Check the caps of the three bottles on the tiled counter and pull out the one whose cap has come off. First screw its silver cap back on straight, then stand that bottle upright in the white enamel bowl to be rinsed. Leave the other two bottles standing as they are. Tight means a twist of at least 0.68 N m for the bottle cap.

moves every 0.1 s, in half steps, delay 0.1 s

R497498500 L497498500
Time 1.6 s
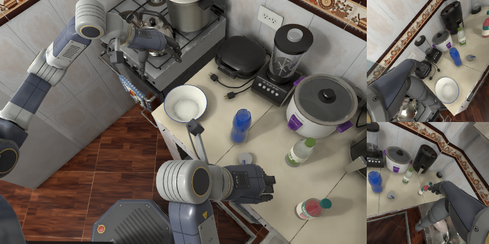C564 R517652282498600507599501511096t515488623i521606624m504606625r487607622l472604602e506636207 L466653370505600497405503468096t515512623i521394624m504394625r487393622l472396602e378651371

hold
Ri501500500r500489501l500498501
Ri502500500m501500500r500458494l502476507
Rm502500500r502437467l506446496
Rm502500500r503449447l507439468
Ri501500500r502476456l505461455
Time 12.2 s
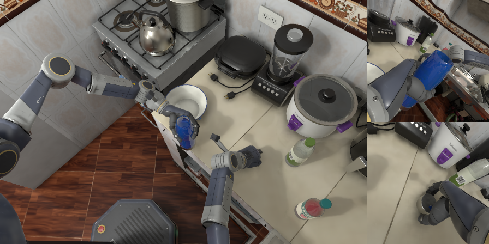C564 R535751324500600500587500550063t515508624i524587626m506585625r490540566l478539560e500678235 L480719337521537410403500477034t515478623i521429624m504430625r488424621l473418610e384654370

Rt500504500i500496500m500495500
Rt500504500i500496500m500495500 L499498498
Rt500504500i500496500m500495500
Rt500504500i500495500m500495500
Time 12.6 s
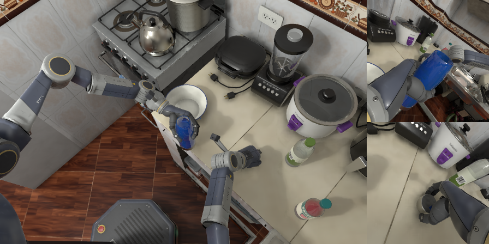C564 R535751324500600500587500550053t515513624i524582626m506579625r490540566l478539560e500678235 L480719337521537410403500477034t515478623i521429624m504430625r488424621l473418610e384654369

Rt500499500i500495500m501500500
Ri500495500
Ri500494500
Rt500509499i500497499m500495499
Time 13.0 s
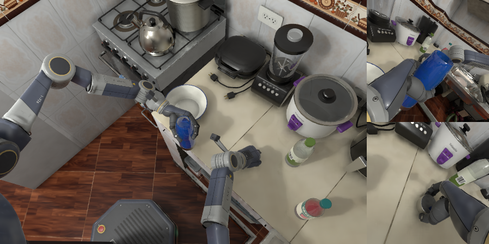C564 R535751324500600500587500550051t515512624i524577626m507579626r490540566l478539560e500678235 L480719337521537410403500477034t515478623i521429624m504430625r488424621l473418610e384654369

Rt502527495i499490498m499487497r500501498l501500498
Rt504542488i498483496m499480494r500500497
Rt504544486i498479495m499479493l501500497
R499492498t504544485i498477494m500477492r500500497 Li499519496m501515494r500507498l500501500
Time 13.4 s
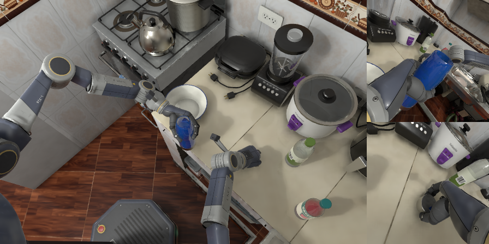C564 R535751324500600500587500550046t516516624i524576625m506577625r490540564l479539558e500678235 L480719337521537410403500477034t515478623i521429624m504430625r488424621l473418610e384654369

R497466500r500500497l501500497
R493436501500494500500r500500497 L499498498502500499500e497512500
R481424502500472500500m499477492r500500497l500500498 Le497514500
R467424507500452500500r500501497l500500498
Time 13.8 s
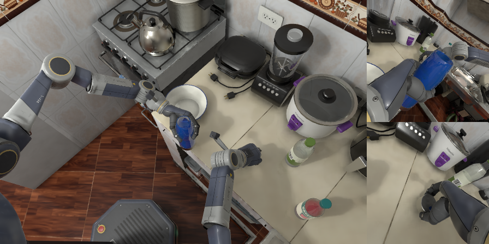C564 R534741325500600500584500554045t516516624i525576625m507577625r490540560l479539555e503673231 L480719337521537410403500477034t515478623i520428624m504430625r488424621l473419610e383655370

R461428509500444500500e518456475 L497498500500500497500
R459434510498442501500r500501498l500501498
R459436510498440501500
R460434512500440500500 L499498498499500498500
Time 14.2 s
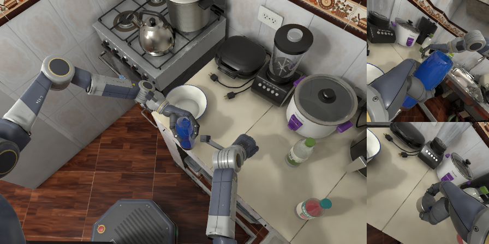C564 R525726327500600499554501584045t516516624i525576625m506576625r490540558l479540552e506664226 L480719337522537410403501477034t515478623i520428624m504430625r488424621l473419610e383656370

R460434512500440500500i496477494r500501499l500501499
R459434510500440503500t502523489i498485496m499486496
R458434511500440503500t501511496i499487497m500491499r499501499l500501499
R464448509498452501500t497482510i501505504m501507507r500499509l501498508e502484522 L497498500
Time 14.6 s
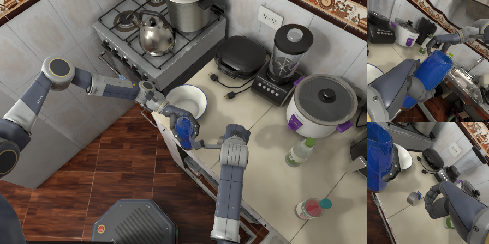C564 R517712329500600499511501599000t518552614i522558622m505552618r490541557l478541551e507660227 L480719337522536409403502477034t515478623i520428624m504430625r488424621l473419610e383657370

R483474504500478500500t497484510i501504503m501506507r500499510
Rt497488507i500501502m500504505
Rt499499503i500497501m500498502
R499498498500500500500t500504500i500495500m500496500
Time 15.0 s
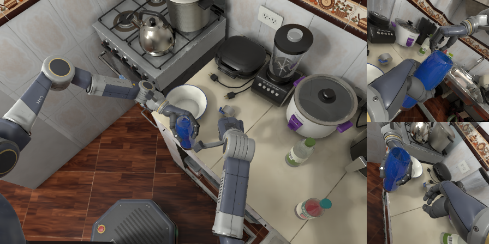C564 R513707331500600499495501600006t515537624i523560625m506557625r490540566l479539559e507658228 L480719337522536409403502477034t515478623i520428624m504430625r488424621l473419610e382656370

Rt500503500m500498500
R495500509505498493500t500488500i500508500m500511500 L482484494500502500500
R493504526511496486500t500479500i500518500m500520500 L460466486500504500500
R491508543516492479500t500472500i500521500m500522500 L442450480502506499500
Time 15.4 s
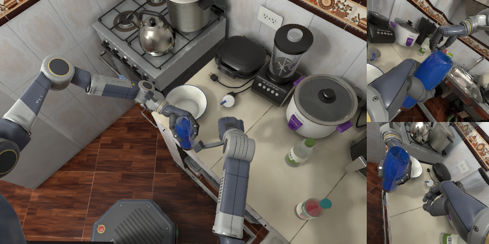C564 R514707332503600502494498600011t515535625i523561626m506560625r490540566l479539559e507659228 L478717336521536409402502478034t515478623i520428624m504430625r488424621l473419610e379653371

R493512558521490472500t500472500i500526500m500527500 L430440474500506497500
R492514566526488466500t500480500i500519500m500520500 L434440476500506497500
R493514570529488463500e491520530 L442448480500508500500
R493516573529488463500 L462466485500506500500
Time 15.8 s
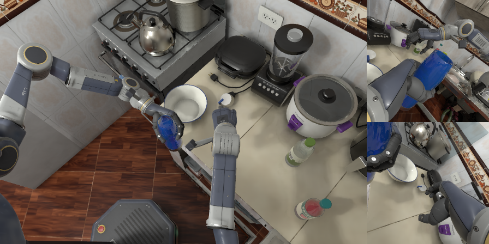C564 R513710347524595520484484597071t515504625i524590626m506590626r490540566l479539559e505663234 L464704331518537409402503482034t515478623i520428624m504430625r488424621l473419610e366642374

R495518573529486463500 L484486493
R495518573529486463500
R495516573529488463500
R493516568529488466500
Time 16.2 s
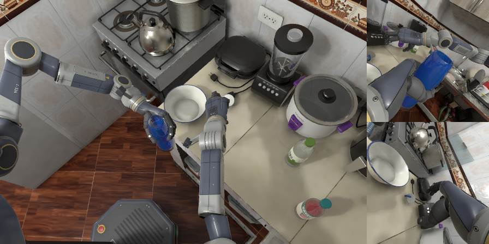C564 R513713364545578542467470590075t515502625i524591626m506592625r490540566l479539559e500673243 L460702330516536408401503484034t515478623i520428624m504430625r488424621l473419610e364640374

R493516560526488468500
R496510539518492478500
R497504513
hold
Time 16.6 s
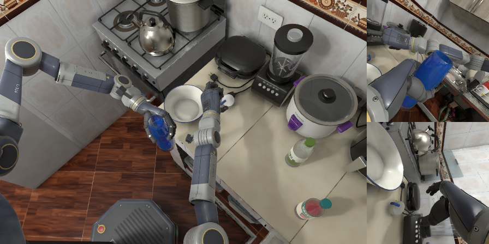C564 R512715376555561557455465582075t515502625i524591626m506592625r490540566l479539559e494681249 L460702330516536408401503484034t515478623i520428624m504430625r488424621l473419610e364640374

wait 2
Lt502464489
hold
R500500497
hold
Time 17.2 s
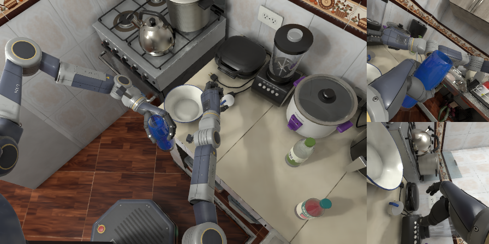C564 R512715376555561557455464582075t515502625i524591626m506592625r490540566l479539559e494681249 L460702330516536408401503484034t515479623i520428624m504430625r488424621l473419610e364640374

hold
hold
R497504497 L497504497
R497518497e500516503 L497518497e506518501
R497534497e500534503 L499534498e507536499
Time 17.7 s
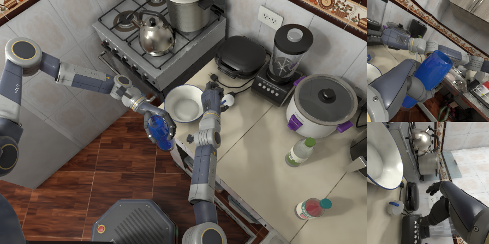C564 R512716376555561557455464582075t515502625i524591626m506592625r490540566l479539559e494683249 L460703330516536408401503484034t515479623i520428624m504430625r488424621l473419610e364642374

R499544498e498542504 L502544499e506546501
R499546498e497540505 L500546497e506548501
R499540498e501534504 L497540497e504542499
R497536497e503536503 L499538498e503540500
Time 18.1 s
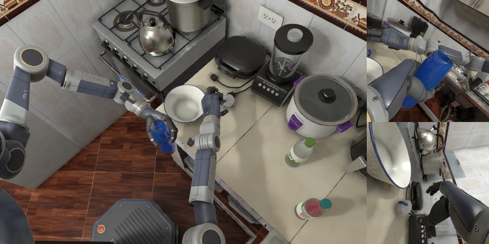C564 R512727376555561557455464582075t515502625i524591626m506592625r490540566l479539559e493692249 L460713330516536408401503484034t515479623i520428624m504430625r488424621l473419610e365652374

R497532497e503536503 L499532498e503538500
R500522497e504528502 L500520497e502528499
Re504510502 Le503512500
hold
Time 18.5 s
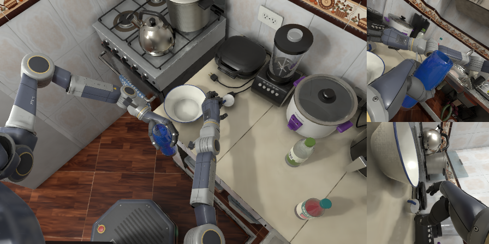C564 R513733376555561557455464582075t515502625i524591626m506592625r490540566l479539559e494699249 L460719330516536408401503484034t515479623i520428624m504430625r488424621l473419610e364658374

hold
hold
hold
hold
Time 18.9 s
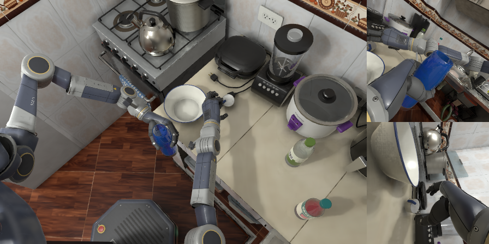C564 R513733376555561557455464582075t515502625i524591626m506592625r490540566l479539559e494699249 L460719330516536408401503484034t515479623i520428624m504430625r488424621l473419610e364658374

Re504498502 L499498498e503502500
R497496497e507504502 Le500504500
R497496497e508510501 Li501519496m501516493r500507498e499506498
Re511510501 Le497508497
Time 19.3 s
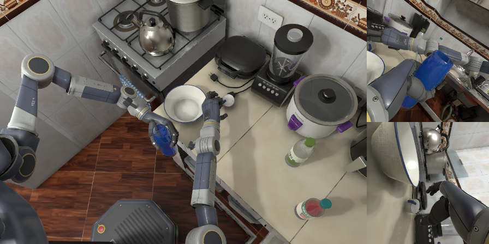C564 R512733376555561557455464582075t515502625i524591626m506592625r490540566l479539559e495701248 L460719330516536408401503484034t515479623i520429624m504430625r488424621l473419610e364658374

R499498498e513512503 Le497508497
Re511512501 Le497508497
Re510508502 Le497508497
Re507506502 L497500497e500508497
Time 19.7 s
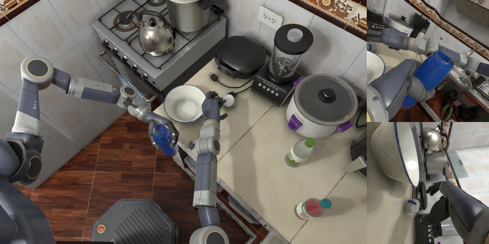C564 R512733376555561557455464582075t515502625i524591626m506592625r490540566l479539559e497704248 L460719330516536408401503484034t515479623i522429624m505430624r487424621l473418609e362660373

R497500497
hold
hold
R499500498
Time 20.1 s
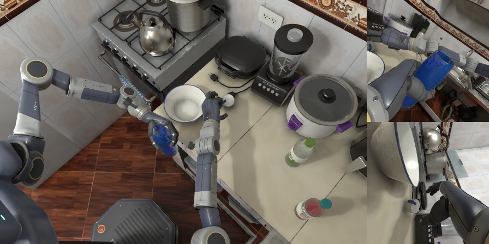C564 R512733376555561557455464582075t515502625i524591626m506592625r490540566l479539559e498705248 L460719330516536408401503484034t515479623i522429624m505430624r487424621l473418609e362660373

hold
hold
R506506508500506510500t500504500i500496500m500496500 L500498497
R515516519498512520500
R517522524496514524500
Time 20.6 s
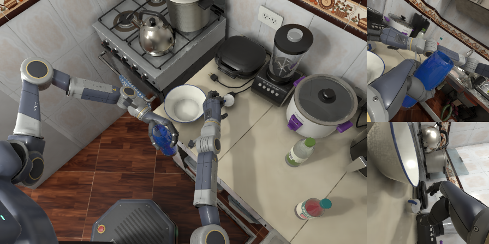C564 R514735378553565554462462584069t515504625i523588626m506589625r490540566l479539559e497704251 L460719330516536408401503484034t515479623i522429624m505430624r487424621l473418609e362660373

R519524526496516527500t500503500m500498500r500500499
R522526526497518528500t500511500i500495500m500494499r500500497l500501498
R522526526499516527500t500502500i500499500m500498500r500500499l500501500
R517524524498510517500t500498500i500501500m500501500r500500501l500500501
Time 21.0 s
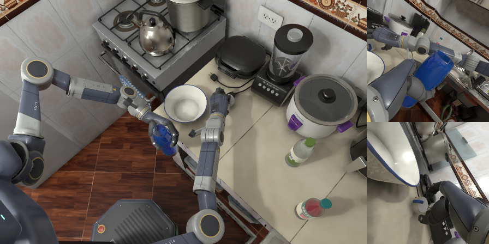C564 R519742385544577546481458589058t515511625i523585626m506584625r490540564l479540558e494698262 L460719330516536408401503484034t515479623i522429624m505430624r487424621l473418609e362660373

R515522521499506508500
R511520520m500502500
R507520515 Lt503464489i499518497
R502516506
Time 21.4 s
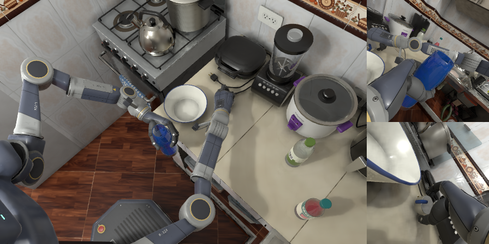C564 R522747390542579544485458589066t515507625i524587626m506587625r490540566l479539560e486701270 L460719330516536408401503484034t515479623i522429624m505430624r487424621l473418609e362660373

R499506498
hold
hold
Rt502500500i500499500m500498500
Rt501504500i500496500m500495500
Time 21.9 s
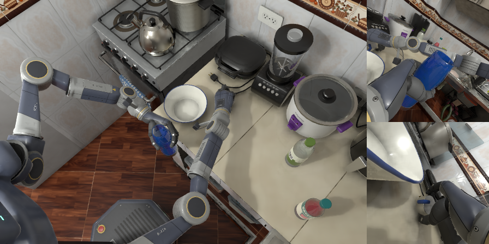C564 R522747391542579544485458589065t514507625i524587626m506587625r490540566l479539560e485701272 L460719330516536408401503484035t515479623i522428625m505430624r487424621l473418609e362660373

hold
Rt501504500i500496500m500495500
Rt502504500i500496500m500495500
Rt502504500i500495500m500495500
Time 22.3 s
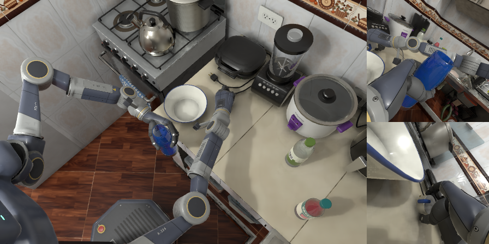C564 R523748390542579544485458590055t513511624i523582626m506581625r490540566l479539560e485702272 L460719330516536408401503484035t515479623i522428625m505430624r487424621l473418609e362660373

Rt502504500i500495500m500495500
Rt501504500i500495500m500495500
Rt501499500i500495500m500501500
Rt501502500i500498500m500499500
Rt502520497i499491498m500491497r500500498l500500498
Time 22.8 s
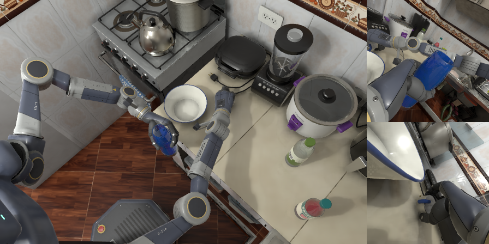C564 R522748391542579544485458589050t514512624i524577626m506578625r490540566l479539560e485702271 L460719330516536408401503484035t515479623i522428625m505430624r487424621l473418609e362660373

Rt504537491i498484497m499482495r500500497
Rt505544486i498479495m499479493l501500497 Lt504464489i499519496
Rt504543486i498479495r500500497
Rt504544485i498476494m500478493r500500497l501501497
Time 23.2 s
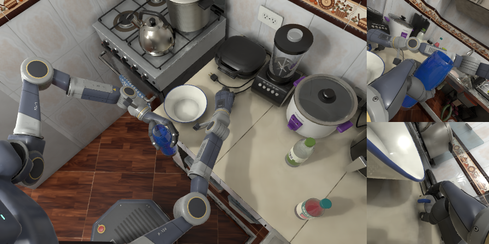C564 R522748390542579544485458589045t515516624i524576625m505576625r490540563l479539557e485702271 L460719330516536408401503484035t516479623i521428625m505430624r487424621l473419609e362660373

Rr500500497
Rr500500497l500500498
Rt504543485r500500497l500500498
Rt503535490i498481496m500482495l500500498
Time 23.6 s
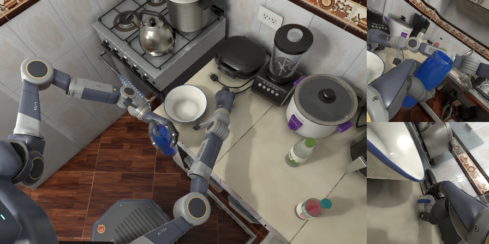C564 R522748391542579545485458589045t515516624i524576625m506576625r490540559l479540554e485702271 L460719330516536408401503484035t516479623i521428625m505430624r487424621l473419609e362660373

Rt502532491i498483496m500484495r500501497l500501498
Rl500501498
hold
Rr499501499l500501499
Rt504536490i498482496m500482495
Rt504540487i497479495m500480493r499502499
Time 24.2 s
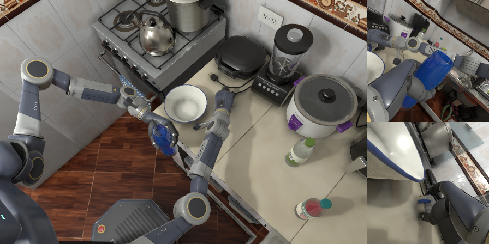C564 R522748390542579545485458589046t514515624i524576625m506576625r490542556l478542551e485702271 L460719330516536408401503484035t516479623i521428625m505430624r487424621l473419609e362660373

Rt505544485i497477494m500478493
Rm500478492
R495488494
R494466489t504540487i498479495m499480493
R494444479500496500500t503532492i498483497m499484496l500500499
R491432461492486499500t503534491i498483496m499483495e553450457
